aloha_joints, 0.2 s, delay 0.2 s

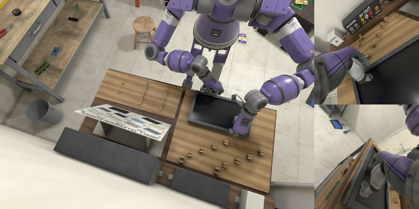R joints 53 25 -62 125 41 -74 -18, 337 63 917, 26 0 -97, 0 100 0, 33, tips 16 14 109, 15 81 110, 6 43 74, -10 40 66. L joints 82 55 -75 107 52 -72 55, 497 213 931, -20 0 -98, -98 -1 20, 26, tips 15 -26 124, 24 -67 125, 7 -67 126, -10 -40 66. Torso joints 482. Camera 836 -28 1853, -34 -18 -92, -31 95 -7
[1.432, 0.953, -1.308, 1.863, 0.916, -1.257, 0.955, 0.27, 0.015, -0.026, 0.124, 0.024, -0.067, 0.125, 0.007, -0.067, 0.126, -0.010, -0.040, 0.066, 0.923, 0.440, -1.077, 2.182, 0.723, -1.289, -0.319, 0.35, 0.016, 0.014, 0.109, 0.015, 0.081, 0.110, 0.006, 0.043, 0.074, -0.010, 0.040, 0.066, 0.482]

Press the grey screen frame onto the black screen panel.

[1.432, 0.953, -1.308, 1.862, 0.915, -1.257, 0.954, 0.27, 0.016, -0.026, 0.124, 0.024, -0.067, 0.125, 0.007, -0.067, 0.125, -0.010, -0.040, 0.065, 0.918, 0.413, -1.093, 2.152, 0.698, -1.276, -0.320, 0.35, 0.016, 0.014, 0.109, 0.015, 0.080, 0.110, 0.006, 0.043, 0.074, -0.010, 0.040, 0.066, 0.482]
